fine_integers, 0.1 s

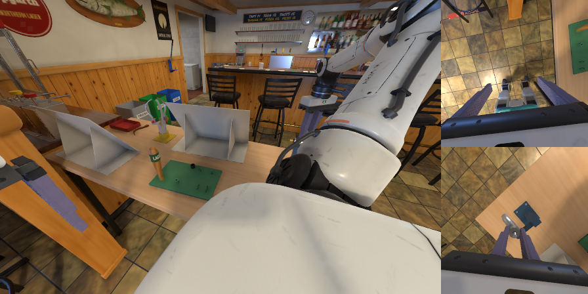R -4 -736 1076, 0 1 -100, 73 68 0, 29. L 371 -32 1156, 0 0 -100, 0 -100 0, 128. Base. Head -66 34. Camera 106 -80 1394, 34 -75 -57, -91 -41 0
-442,-73584,107617,-12562,-28696,-141,2880,37136,-3173,115588,31409,17,2,12800,0,0,0,-11501,6014

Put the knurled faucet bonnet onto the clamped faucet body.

-407,-73695,107626,-12539,-28725,-75,4380,37152,-3195,115581,31411,17,1,12800,10,-7,-2,-11490,6011
